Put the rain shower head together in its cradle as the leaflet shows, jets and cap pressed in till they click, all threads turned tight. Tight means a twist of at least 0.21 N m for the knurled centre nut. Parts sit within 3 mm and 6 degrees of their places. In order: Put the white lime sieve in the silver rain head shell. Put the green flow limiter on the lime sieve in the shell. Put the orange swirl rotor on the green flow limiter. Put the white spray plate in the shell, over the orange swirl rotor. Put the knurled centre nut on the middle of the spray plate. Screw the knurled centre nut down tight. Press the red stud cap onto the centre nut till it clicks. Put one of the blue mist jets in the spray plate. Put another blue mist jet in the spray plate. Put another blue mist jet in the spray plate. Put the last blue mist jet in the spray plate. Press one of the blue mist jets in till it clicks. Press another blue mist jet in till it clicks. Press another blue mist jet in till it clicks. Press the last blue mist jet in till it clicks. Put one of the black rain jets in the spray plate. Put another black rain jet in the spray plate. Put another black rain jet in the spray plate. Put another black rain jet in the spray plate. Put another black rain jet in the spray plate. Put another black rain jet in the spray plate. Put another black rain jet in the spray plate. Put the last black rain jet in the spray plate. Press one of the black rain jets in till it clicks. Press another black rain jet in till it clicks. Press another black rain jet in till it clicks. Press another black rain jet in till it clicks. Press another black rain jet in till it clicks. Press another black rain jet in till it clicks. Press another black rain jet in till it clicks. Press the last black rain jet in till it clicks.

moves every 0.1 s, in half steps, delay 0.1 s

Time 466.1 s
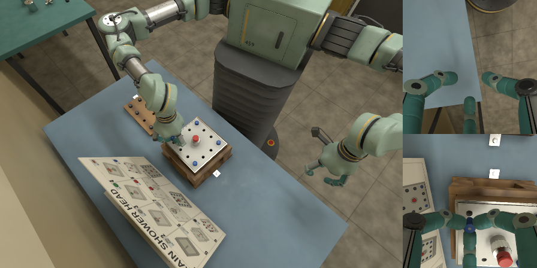C561 R471672343500600500595500531011t500486631i512506631m489506632e431609402 L586661312500600500544500590039t500527646i524486647m476486647e655592328

R499518502498514500500
R501514504500528500500
R501510504500538500500
R500510502500540500500
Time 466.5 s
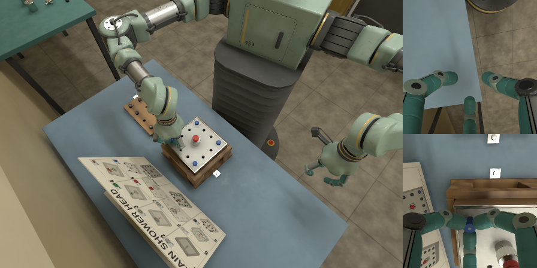C561 R470676343500600500598500522011t500486631i512506631m489506632e431612402 L586661312500600500544500590039t500527646i524486647m476486647e655592328

R499510502500542500500
R499510504500540500500
R499506504500528500500
hold
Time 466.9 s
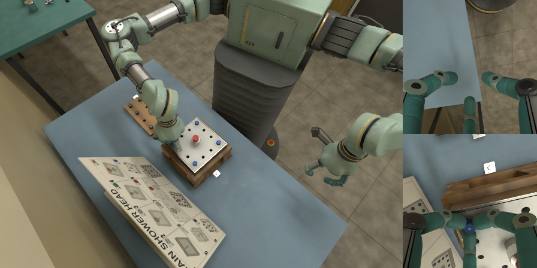C561 R471678343500600500600500498011t500486631i512506631m489506632e432615402 L586661312500600500544500590039t500527646i524486647m476486647e655592328

hold
hold
Rt500503499i494497497m506496496
Rt500501500i498499499m502499499
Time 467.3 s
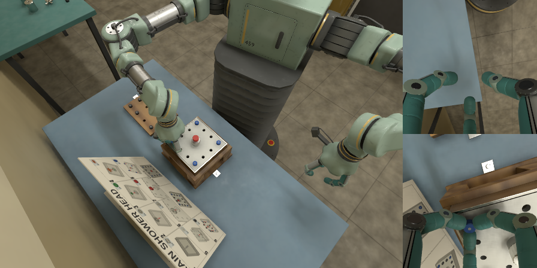C561 R471678343500600500600500495011t500486631i512506631m489506632e432616402 L586661312500600500544500590039t500527646i524486647m476486647e655592328

Rt500499500i501500500m499500500
Rt500498500i502501500m499501500
Rt500497499i503502499m498501499
Rt500497499m498501499
